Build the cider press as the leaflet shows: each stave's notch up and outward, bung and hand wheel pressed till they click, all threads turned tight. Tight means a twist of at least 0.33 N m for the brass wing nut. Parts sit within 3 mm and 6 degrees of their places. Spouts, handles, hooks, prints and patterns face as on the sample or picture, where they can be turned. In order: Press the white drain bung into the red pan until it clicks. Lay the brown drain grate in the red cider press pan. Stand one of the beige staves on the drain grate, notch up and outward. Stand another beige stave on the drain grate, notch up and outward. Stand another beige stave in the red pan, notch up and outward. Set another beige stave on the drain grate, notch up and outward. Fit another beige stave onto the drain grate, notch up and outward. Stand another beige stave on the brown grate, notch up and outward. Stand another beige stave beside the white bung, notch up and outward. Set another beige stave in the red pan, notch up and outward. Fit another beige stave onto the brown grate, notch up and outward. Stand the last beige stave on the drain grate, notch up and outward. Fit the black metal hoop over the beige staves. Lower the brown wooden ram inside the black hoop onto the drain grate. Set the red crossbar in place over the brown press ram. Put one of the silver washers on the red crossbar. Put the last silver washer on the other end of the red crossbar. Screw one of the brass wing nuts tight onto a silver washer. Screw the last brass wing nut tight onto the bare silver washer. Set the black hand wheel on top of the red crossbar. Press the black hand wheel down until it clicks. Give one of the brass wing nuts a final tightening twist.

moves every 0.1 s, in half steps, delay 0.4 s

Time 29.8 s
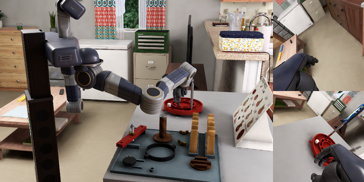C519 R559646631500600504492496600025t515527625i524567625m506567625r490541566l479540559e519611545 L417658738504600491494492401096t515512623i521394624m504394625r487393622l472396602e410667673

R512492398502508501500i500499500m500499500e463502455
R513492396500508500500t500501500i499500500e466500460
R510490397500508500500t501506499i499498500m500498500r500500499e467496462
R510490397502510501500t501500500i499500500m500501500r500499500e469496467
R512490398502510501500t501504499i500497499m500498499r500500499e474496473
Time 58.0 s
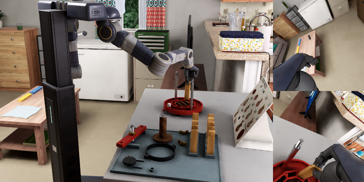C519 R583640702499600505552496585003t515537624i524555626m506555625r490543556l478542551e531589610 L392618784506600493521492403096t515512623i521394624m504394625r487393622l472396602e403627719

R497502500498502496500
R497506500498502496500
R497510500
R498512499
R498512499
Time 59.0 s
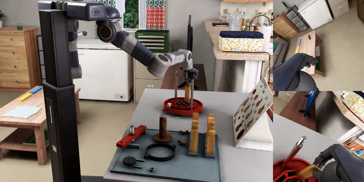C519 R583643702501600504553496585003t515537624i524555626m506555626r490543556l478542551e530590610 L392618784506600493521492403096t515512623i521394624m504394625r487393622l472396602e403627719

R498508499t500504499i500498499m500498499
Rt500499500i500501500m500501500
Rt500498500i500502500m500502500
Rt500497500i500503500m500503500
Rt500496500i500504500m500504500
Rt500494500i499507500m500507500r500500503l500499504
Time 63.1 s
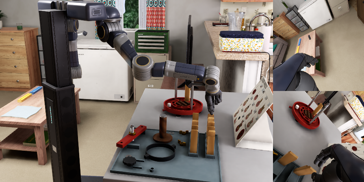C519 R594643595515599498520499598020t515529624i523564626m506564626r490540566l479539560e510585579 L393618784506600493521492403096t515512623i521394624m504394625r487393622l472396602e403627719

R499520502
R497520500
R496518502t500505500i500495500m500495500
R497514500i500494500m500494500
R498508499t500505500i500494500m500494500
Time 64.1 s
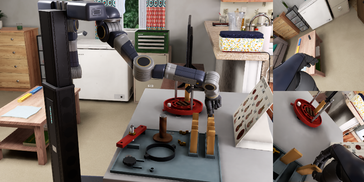C519 R594650595515599497520500598009t515535625i523558626m506558626r490540566l479539560e511587581 L392618784506600493521492403096t515512623i521394624m504394625r487393622l472396602e403627719

R498484499t502518493i498494496m499493495r500500497l501500497
R497466500t502519493i498492497l501500497
R497460500m499492496r500500497l501501497
R497464500i498491497r500500497l501500497
R497478500r500500497l500500498
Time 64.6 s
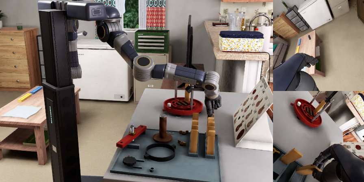C519 R594649595515599497520500598004t515536624i524555625m507555626r490540565l479539559e511587581 L392618784506600493521492403096t515512623i521394624m504394625r487393622l472396602e403627719

R497490500r500500497l500500498
hold
Rr500501497l500501498
R497494500
R497480505
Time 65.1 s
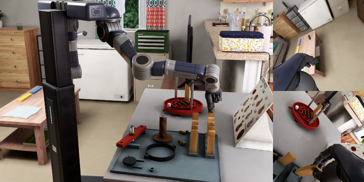C519 R594642595515599497520500598003t515537624i524555626m506555625r490540561l479539555e510584579 L392618784506600493521492403096t515512623i521394624m504394625r487393622l472396602e403627719

R496462512500502500500r499501498l500501499
R495450538500508500500e484490484
R492448563500516500500
R491456585500520500500r500502499l500501499
R491466595502522501500
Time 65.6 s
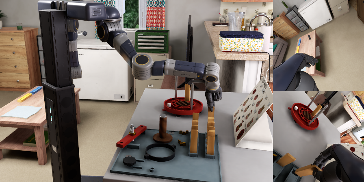C519 R594639595515599497521500598003t515537624i524555626m506555625r490541558l479540552e510584578 L392618784506600493521492403096t515512623i521394624m504394625r487393622l472396602e403627719

R492476600503522500500e497506500
R492482600501522498500
R490486599501522498500
R491488602503524500500
R490490603503524500500
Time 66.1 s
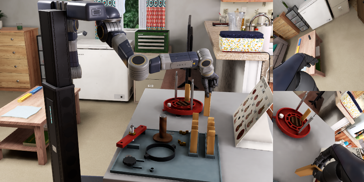C519 R593629613514599495534500594003t515537624i524555626m506555625r490543556l478542551e506584576 L392618784506600493521492403096t515512623i521394624m504394625r487393622l472396602e403627719

R491490602500524500500e535492523
R491490602500524500500e543490529
R491488602503524500500e546494538
R492490600503524500500e549498548
R492492600501524498500e552498557
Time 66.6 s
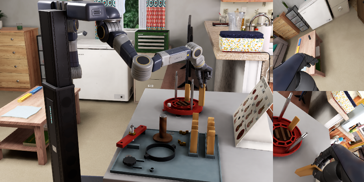C519 R591625643513599493555499583003t515537624i524555626m506555625r490543556l478542551e509585579 L392618784506600493521492403096t515512623i521394624m504394625r487393622l472396602e403627719

R491498602501526498500e553502567
R490504599501528498500e551504576
R493518596501530498500
R492532590503532500500
R493548569503532500500
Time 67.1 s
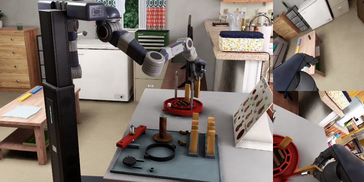C519 R590623671511599490572498569003t515537624i524555626m506555625r490543556l478542551e522584590 L392618784506600493521492403096t515512623i521394624m504394625r487393622l472396602e403627719

R495558545501530498500
R496554522501522498500e500520542
R497538508501514498500e498512523
R498518499
R497506498500502500500
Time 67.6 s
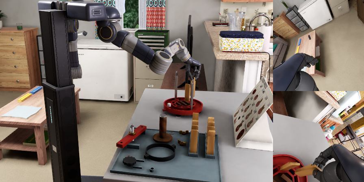C519 R588632694509599489589498546003t515537624i524555626m506555625r490543556l478542551e532588612 L392618784506600493521492403096t515512623i521394624m504394625r487393622l472396602e403627719

R498500499t503517494i498490496
hold
hold
R498504499
R497510498
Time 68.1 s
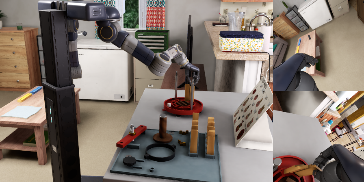C519 R588639696508599488593497537003t515537624i524555626m506555625r490543556l478542551e532591617 L392618784506600493521492403096t515512623i521394624m504394625r487393622l472396602e403627719

R496514499
R498512499
R498508499
hold
hold
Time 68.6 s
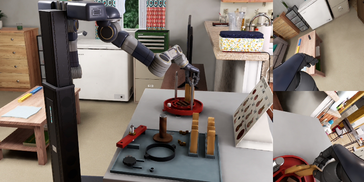C519 R588641696508599488593497537003t515537624i524554626m506555625r490543556l478542551e531592617 L392618784506600493521492403096t515512623i521394624m504394625r487393622l472396602e403627719

hold
R497502500
R497508500t502513496i498493497m500494498
R498508499t501505499i499497499m500498499
R498504499t500499500i500501500m500501500
Rt500498500i500502500m500502500
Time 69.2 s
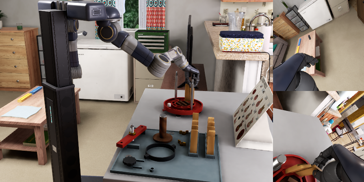C519 R588643696508599488593497537003t515537624i524554626m506555625r490543556l478542551e531593618 L392618784506600493521492403096t515512623i521394624m504394625r487393622l472396602e403627719

R498498499t500497500i500503500m500503500
Rt500496500i500504500m500504500
Rt500494500i500507500m500507500r500498504l501498502
Rt500497500l500499503
Rr500498507l501498506
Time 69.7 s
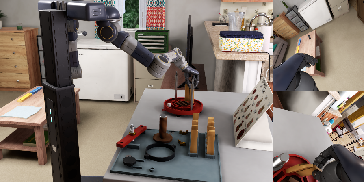C519 R588645696508599488593497537006t515535625i524556626m506556626r490543556l478542551e531593618 L392618784506600493521492403096t515512623i521394624m504394625r487393622l472396602e403627719

Rr500500504l500499503
Rr500500502
Rr500500502l500500502
R498484499500504500500
R497464498500510500500r500500502
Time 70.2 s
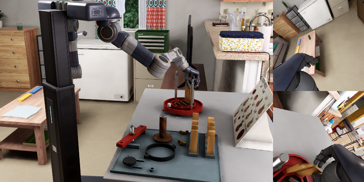C519 R588645696508599488593497537019t515530625i524563626m506564626r490541560l478540554e531593618 L392618784506600493521492403096t515512623i521394624m504394625r487393622l472396602e403627719

R499440492503518500500r500500502l500500502e515478506
R500424480503528500500e519472504
R497424466502534501500l501500501e516474502
R497434453502536501500r500499501
R499448440502536501500
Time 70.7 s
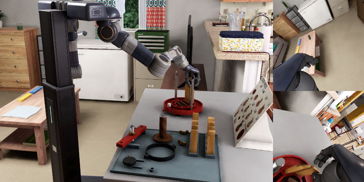C519 R588641696508599488594497534019t515530625i524564626m506564626r490541564l478540558e531592618 L392618784506600493521492403096t515512623i521394624m504394625r487393622l472396602e403627719

R499462430502536501500l500499500
R498474420502538501500
R497486412502538501500e487502463
R497496404502536501500e480506456
R496504399502536501500e472514453
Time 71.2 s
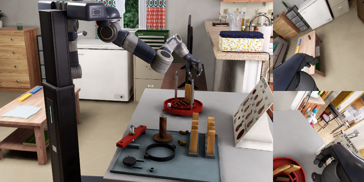C519 R588623685504599488600497504019t515530625i524564626m506564626r490540566l479540559e534587616 L392618784506600493521492403096t515512623i521394624m504394625r487393622l472396602e403627719

R497508394503536500500e468516452
R497510394503536500500e465516453
R497510394500536500500e464514457
R495510393500536500500e464512462
R495510393501536498500e462512463
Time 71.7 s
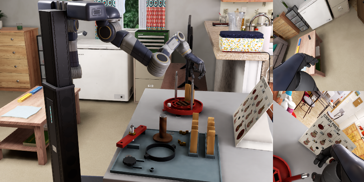C519 R587620661499600490595498470019t515530625i524564626m506564626r490540566l479539559e529589605 L392618784506600493521492403096t515512623i521394624m504394625r487393622l472396602e403627719

R497510394501536498500e464510467
R496510396503536500500e467508471
R495510393501536498500e470506473
R495508393501538498500e471504475
R496508396501538498500e475502480
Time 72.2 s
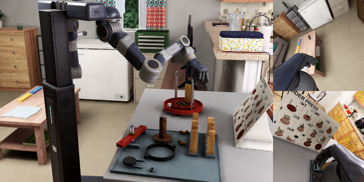C519 R587623632497600493579498439019t515530625i524564626m506564626r490540566l479539559e518593593 L392618784506600493521492403096t515512623i521394624m504394625r487393622l472396602e403627719

R496510396501536498500e477500481
R495510393501536498500
R495508393500536497500
R496508396500536497500
R495512398500536497500
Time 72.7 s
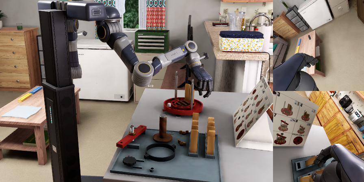C519 R586626603496600497553499415019t515530625i524564626m506564626r490540566l479539559e510595586 L392618784506600493521492403096t515512623i521394624m504394625r487393622l472396602e403627719

R496514399500536497500e499486487
R496518403500536497500e505482489
R495522408500536497500
R496532420501534496500
R495540435500534497500
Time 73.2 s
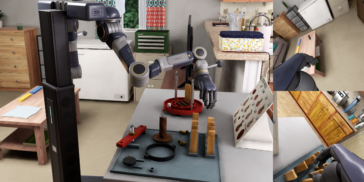C519 R585630575497600499522500402019t515530625i524564626m506564626r490540566l479539559e506594583 L392618784506600493521492403096t515512623i521394624m504394625r487393622l472396602e403627719

R497540456500528497500
R498536479500518497500
R495522494498508499500
R496508499
hold
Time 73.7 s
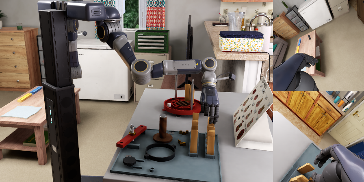C519 R585637553499600501492501400019t515530625i524564626m506564626r490540566l479539559e510591582 L392618784506600493521492403096t515512623i521394624m504394625r487393622l472396602e403627719

hold
R496508502
R496518502
R497522500
R497518500t500505500i500495500m500495500
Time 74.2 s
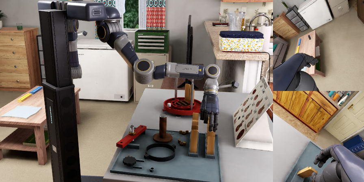C519 R585644548500600500480500402019t515530625i524564626m506564626r490540566l479539559e512591584 L392618784506600493521492403096t515512623i521394624m504394625r487393622l472396602e403627719

R497514500t500506500i500494500m500494500
R497508500i500494500m500494500
Rt500505500i500494500m500494500
R497500500t500505500i500494500m500494500
Rt500501499i500493499m500494499
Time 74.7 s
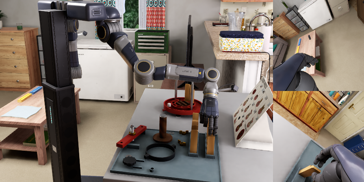C519 R585648548500600500480500402019t515530625i524564626m506564626r490540566l479539559e512592586 L393618784506600493521492403096t515512623i521394624m504394625r487393622l472396602e403627719

Rt501507497i499496498m500497498r500500499
R497496500t502515494i498495497m500495496r500500497l501501498
R497482500t502521492i498495497m499494496
R497466500t502519493i498493497r500500497l501501497
R497460500t502517494i498492497r500500497e495486487
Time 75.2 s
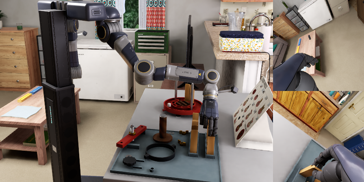C519 R585649549500600500480500402005t515535625i525555626m506555626r490540566l479539559e512593586 L392618784506600493521492403096t515512623i521394624m504394625r487393622l472396602e403627719

R496464499r500500497l500500498
R497476498m500492496r500500497l500500498
hold
R499498502r500501497l500501498
hold
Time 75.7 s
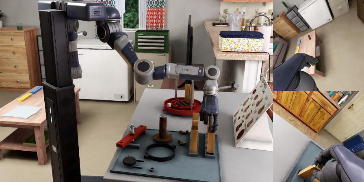C519 R585645549500600500480500402003t515537624i524555625m506555625r490540563l479540557e512591584 L393618784506600493521492403096t515512623i521394624m504394625r487393622l472396602e403627719

R497494500
R496476499r500501498l500501498
R496454499
R497428500
R497408505501498498500r499501499
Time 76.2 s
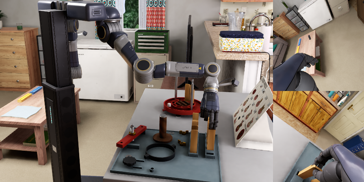C519 R585642549500600500480500402003t515538624i524555625m506555625r490541558l479541553e512590584 L393618784506600493521492403096t515512623i521394624m504394625r487393622l472396602e403627719

R498404523500492500500e501468481
R499412546500486500500
R498438575500478500500
R498464595500470500500
R501478604499466502500
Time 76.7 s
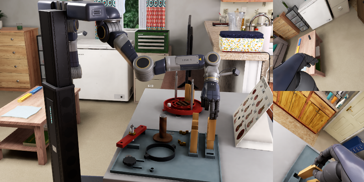C519 R585627549500600500481500402003t515537624i524555625m506555625r490542557l478542551e512586581 L392618784506600493521492403096t515512623i521394624m504394625r487393622l472396602e403627719

R502484607499466502500e506510512
R499484608500468500500e511506513
R499484608500468500500e516506516
R500484606500466500500e519504521
R500484606500466500500e523502524
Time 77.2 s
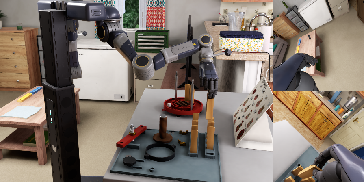C519 R585612570500600499503499400003t515538624i524555625m506555625r490542556l478542551e512586580 L392618784506600493521492403096t515512623i521394624m504394625r487393622l472396602e403627719

R500484606500468500500e529498525
R500484606500468500500e532496528
R500482606500466500500e532492531
R500484606500466500500e533492536
R500484606498466499500e535490540
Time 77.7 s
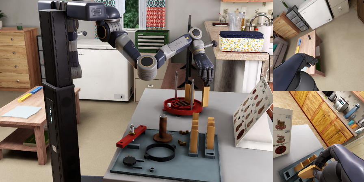C519 R586609596501600498531498405003t515538624i524555625m506555625r490542556l478542551e516587585 L392618784506600493521492403096t515512623i521394624m504394625r487393622l472396602e403627719

R500484606498468499500e537488541
R500484606501468498500e536486546
R501484604501466498500
R500484603500466500500
R499484605500468500500
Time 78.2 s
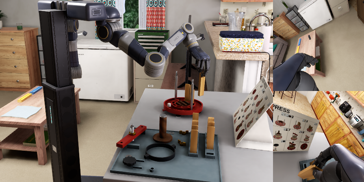C519 R587605628501600497562497421003t515538624i524555625m506555625r490542556l478542551e525585594 L392618784506600493521492403096t515512623i521394624m504394625r487393622l472396602e403627719

R500484606501466498500e530480554
R501488604500466497500e526478553
R501502602500468497500e520488554
R500524596501470498500e511502550
R498554575501476498500e500520534
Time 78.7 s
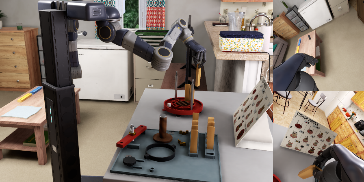C519 R588601657503600497583496444003t515538624i524555625m506555625r490542556l478542551e534581608 L392618784506600493521492403096t515512623i521394624m504394625r487393622l472396602e403627719

R498582550501484498500e489534519
R498600523500492500500e479546505
R499602504e475548497
R498600499e475544494
R498592499501500498500e476538495
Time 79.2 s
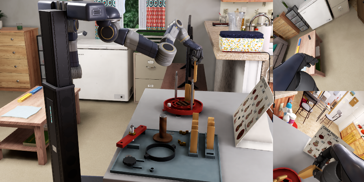C519 R589605684505600498595495470003t515538624i524555625m506555625r490542556l478542551e538580621 L392618784506600493521492403096t515512623i521394624m504394625r487393622l472396602e403627719

R498570499e482528497
R497546498
R497522498
hold
hold
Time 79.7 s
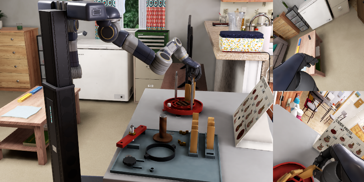C519 R589630687505600498596495474003t515538624i524555625m506555625r490542556l478542551e533591621 L392618784506600493521492403096t515512623i521394624m504394625r487393622l472396602e403627719

hold
hold
hold
R500496500
hold
hold
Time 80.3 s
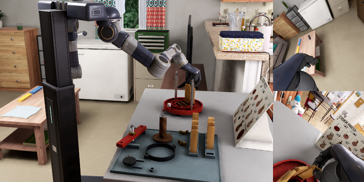C519 R589639687505600498596495474003t515538624i524555625m506555625r490542556l478542551e531594621 L392618784506600493521492403096t515512623i521394624m504394625r487393622l472396602e403627719

hold
R497500498502498501500
R495500497502496501500
R497502498502496501500
R498504499
R498508499
R498510499
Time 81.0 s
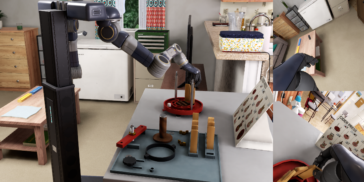C519 R589639687505600499597495474003t515538624i524555625m506555625r490542556l478542551e531594621 L392618784506600493521492403096t515512623i521394624m504394625r487393622l472396602e403627719

R498512499
R497512498
hold
hold
hold
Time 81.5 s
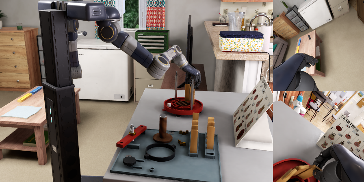C519 R588641687504600499597496476003t515538624i524555625m506555625r490542556l478542551e530595620 L392618784506600493521492403096t515512623i521394624m504394625r487393622l472396602e403627719

R498504499
R498508499t501512496i498493497m499494497r500501500
R498508499t500504499i499498499m500498499
Rt500499500i500501500m500501500r500499500
Rt500498500i500502500m500502500r500499500
Rt500497500i500503500m500503500
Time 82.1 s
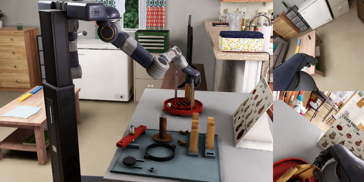C519 R588643687504600499597496476003t515538624i524555625m506555625r490542556l478542551e529596620 L392618784506600493521492403096t515512623i521394624m504394625r487393622l472396602e403627719

Rt500496500i500504500m500504500
Rt500495500i500506500m500506500r500499504l500499501
Ri500505500m500505500l501498505
Rr500499507l500499504
Rl500499503
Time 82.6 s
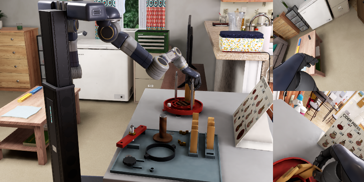C519 R588644687504600499597496476008t515535624i524557625m506558625r490542556l478542551e529596620 L392618784506600493521492403096t515512623i521394624m504394625r487393622l472396602e403627719

Rr500500504l500500502
R498494499500502500500r500500502
R498476499501506498500r500500502l500500502
R498452499503514500500e515480510
R498426496503522500500l500500502e523470516
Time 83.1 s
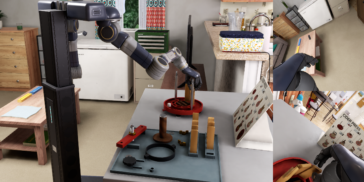C519 R588644687504600499597496476019t515530624i524564625m506564626r490540563l478540556e529596620 L392618784506600493521492403096t515512623i521394624m504394625r487393622l472396602e403627719

R498412486503528500500e524468517
R498416469503532500500l501500501e520472507
R497428449503534500500
R496452423503536500500l501499501
R497476404503534500500
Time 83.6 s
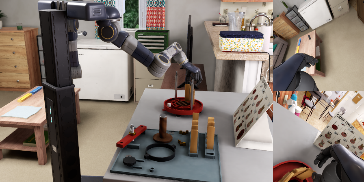C519 R589635686505600500594496466019t515530624i524564625m506564626r490540566l478540558e532593622 L392618784506600493521492403096t515512623i521394624m504394625r487393622l472396602e403627719

R497496397503530500500
R499508396503528500500e472514443
R497512394501526498500e469512443
R496512396501526498500e466516448
R496512396501526498500e465516453
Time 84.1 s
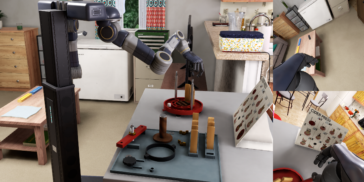C519 R588619670506600501579497438019t515530624i524564625m506564626r490540566l479539560e533590617 L392618784506600493521492403096t515512623i521394624m504394625r487393622l472396602e403627719

R497512397501526498500e464514454
R497512397501526498500e463510459
R496510396501526498500e462510463
R496510396501528498500e463508466
R496512396501528498500e466506468
